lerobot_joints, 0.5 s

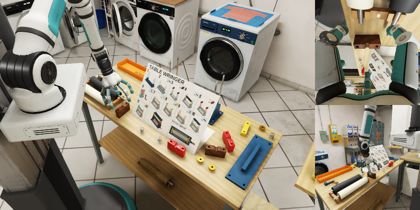R joints -71 50 115 -41 30 118, 268 353 101, 26 -25 -93, 95 -11 29, 142, tips 0 -79 147, 75 -24 147, 47 64 147, -46 64 147, -75 -24 147. Torso joints 874. Base. Camera 359 -593 879, 9 74 -67, 99 -13 -1
{"j1.pos": -71.0, "j2.pos": 50.0, "j3.pos": 115.3, "j4.pos": -40.7, "j5.pos": 30.1, "j6.pos": 117.8, "grip.pos": 90, "thumb_x.pos": 0.0, "thumb_y.pos": -78.9, "thumb_z.pos": 146.7, "index_x.pos": 74.7, "index_y.pos": -24.2, "index_z.pos": 146.6, "middle_x.pos": 46.8, "middle_y.pos": 63.8, "middle_z.pos": 146.8, "ring_x.pos": -45.9, "ring_y.pos": 63.7, "ring_z.pos": 146.6, "little_x.pos": -74.7, "little_y.pos": -24.2, "little_z.pos": 146.6, "t1.pos": 874.2, "forward.pos": 0.0, "left.pos": 0.0, "turn_left.pos": 0.0}

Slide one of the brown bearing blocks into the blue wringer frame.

{"j1.pos": -71.5, "j2.pos": 51.5, "j3.pos": 114.6, "j4.pos": -41.7, "j5.pos": 29.6, "j6.pos": 119.1, "grip.pos": 90, "thumb_x.pos": 0.0, "thumb_y.pos": -79.2, "thumb_z.pos": 146.7, "index_x.pos": 75.1, "index_y.pos": -24.2, "index_z.pos": 146.6, "middle_x.pos": 46.4, "middle_y.pos": 63.1, "middle_z.pos": 146.8, "ring_x.pos": -46.2, "ring_y.pos": 63.2, "ring_z.pos": 146.8, "little_x.pos": -75.1, "little_y.pos": -24.2, "little_z.pos": 146.6, "t1.pos": 874.2, "forward.pos": 0.0, "left.pos": 0.0, "turn_left.pos": 0.0}
